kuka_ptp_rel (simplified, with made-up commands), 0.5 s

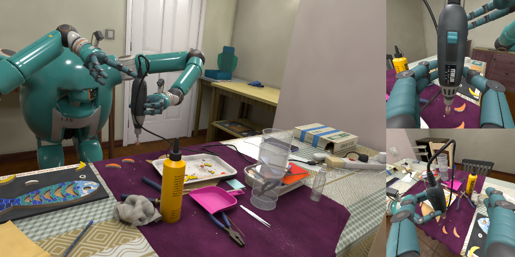R joints 106 41 -36 130 42 -97 149, 518 36 308, 78 46 -41, 51 -86 0, 126, tips 0 -75 146, 12 74 147, -12 74 146. L joints 122 93 -109 125 81 27 97, 537 101 210, 49 -87 0, -87 -49 -1, 39, tips 0 28 145, 12 -29 146, -12 -28 146. Torso joints 335. Base. Camera 1338 -272 450, -76 57 -32, 57 82 11

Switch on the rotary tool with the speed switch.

R: PTP_REL {A1 2.25, A2 -0.71, A3 -1.47, A4 -0.97, A5 -0.29, A6 -1.48, A7 1.94}
L: PTP_REL {A1 0.15, A2 0.14, A3 0.02, A4 0.05, A5 -0.14, A6 -0.08, A7 0.21}
L: GRIP(24.0)
SET_torso({t1 -0.9})
